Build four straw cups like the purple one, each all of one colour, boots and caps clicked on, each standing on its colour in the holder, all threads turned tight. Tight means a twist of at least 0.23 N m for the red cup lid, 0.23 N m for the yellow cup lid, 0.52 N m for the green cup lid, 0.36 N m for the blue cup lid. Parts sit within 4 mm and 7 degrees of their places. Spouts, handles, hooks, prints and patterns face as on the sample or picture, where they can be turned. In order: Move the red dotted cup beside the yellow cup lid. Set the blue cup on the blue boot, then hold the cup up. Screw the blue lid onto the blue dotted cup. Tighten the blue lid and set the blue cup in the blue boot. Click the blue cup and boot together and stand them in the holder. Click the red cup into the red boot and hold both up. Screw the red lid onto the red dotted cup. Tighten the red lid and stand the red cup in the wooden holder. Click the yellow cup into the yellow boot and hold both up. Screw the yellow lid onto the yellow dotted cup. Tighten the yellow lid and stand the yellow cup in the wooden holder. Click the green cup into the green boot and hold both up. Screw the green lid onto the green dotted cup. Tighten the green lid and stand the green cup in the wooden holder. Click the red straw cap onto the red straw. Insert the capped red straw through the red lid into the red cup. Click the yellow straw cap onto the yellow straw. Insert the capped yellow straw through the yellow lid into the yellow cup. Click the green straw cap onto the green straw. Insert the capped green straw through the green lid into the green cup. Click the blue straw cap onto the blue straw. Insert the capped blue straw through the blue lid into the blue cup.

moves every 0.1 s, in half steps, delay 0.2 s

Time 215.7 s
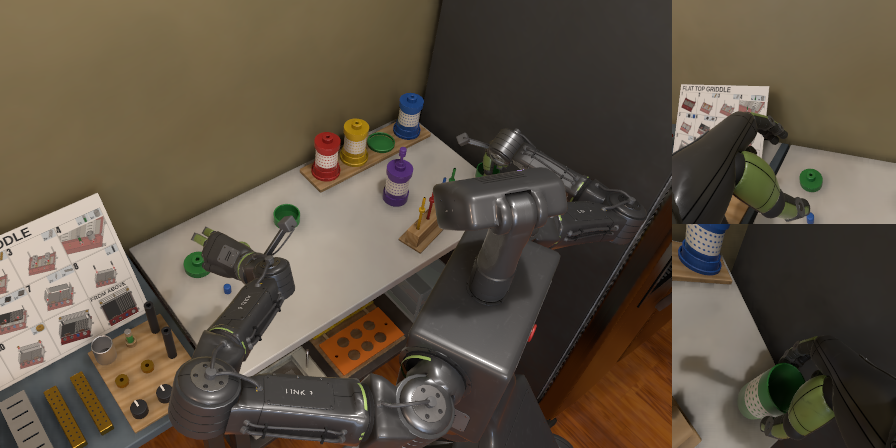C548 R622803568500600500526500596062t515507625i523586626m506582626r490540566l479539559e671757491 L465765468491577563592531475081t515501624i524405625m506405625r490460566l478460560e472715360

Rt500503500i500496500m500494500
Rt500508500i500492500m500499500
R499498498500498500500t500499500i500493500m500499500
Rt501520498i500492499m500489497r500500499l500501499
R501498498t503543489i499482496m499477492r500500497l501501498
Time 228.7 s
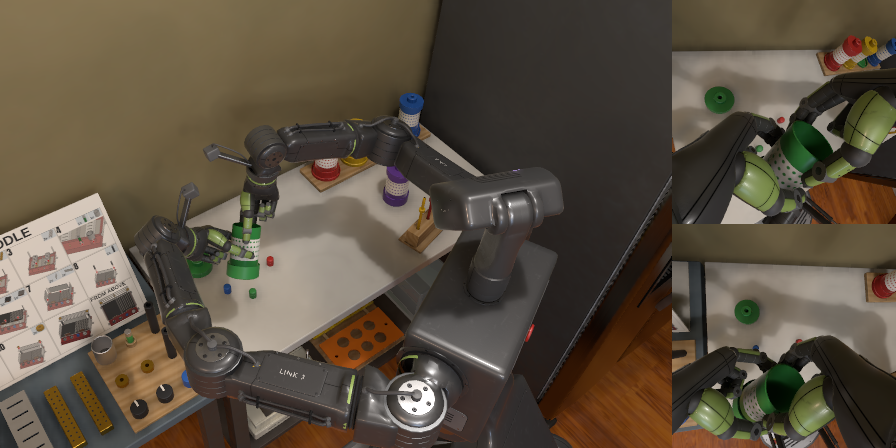C548 R474767480490579440493560580051t515510625i526575625m506575626r490543556l478541551e547735520 L472774474587549501532444424055t516489624i524419625m506418625r490460566l479461559e472735385

Rt505550485i496479495m499474490l501501499 L504498499t506442474i497531492m499530490r500500497
Rt504542489i497483496m500477491r500501499 Lt507441472i497534491m499533489r500500497l501499497
Rt503533494i497487498m500481494l500501499
R502496499t502525497i498491499m501485496 L502496499r500500497l500500498
Rt502523497m500486496 Lt507441471i498533491r500500497l500500498
Rt503531495i498488498m500482495l501499501
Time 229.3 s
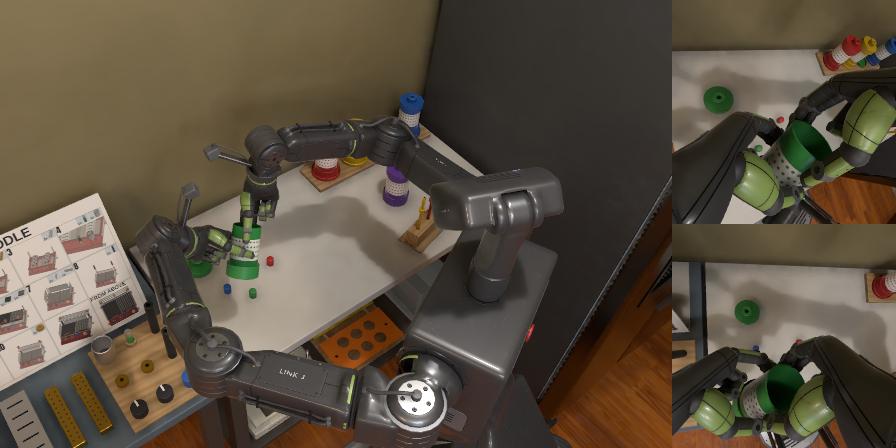C548 R474767480490579440493559580052t515509625i525576626m506576626r490544555l478542550e547735520 L472774474587549501532444424051t515486625i523420625m506419625r490460561l479460555e472735385

Rt504539492i498484497m500479493r500499501
Rt501518499i499493499m500490498 Lr500499498l500499498
R502498499500498500500t500499500i500501500m500501500r500500499l500501499
Rt500497500i500503500m500503500r500501499
R502498499500502500500t500496500i500505500m500505500
R503488505t500490499i499514499m501515499r500499503l500500502 Lr500499499l500499499
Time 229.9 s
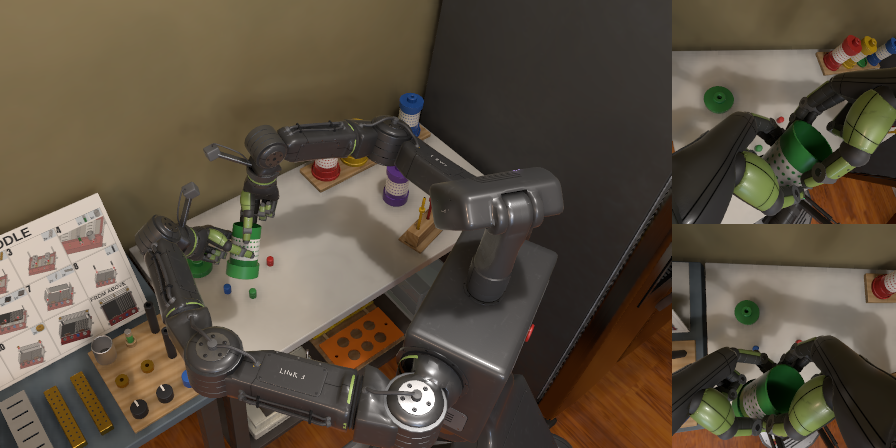C548 R474767480490580440492559580055t515507625i525577626m505577626r490543555l478542550e547734520 L472774474587549501532443424051t515486625i525420625m506419625r490459557l479460552e472735385

R504476516t500490499i499514499m501515499l501498505
R508458529t500496500i499510500r500498507l501497506
R512442541t500501500m500504500r500499503l501498506e514456510 Lt508441471r499498499
R510444540t500503500r500498506e514448508
R508456531t500503500m500499500l501499503
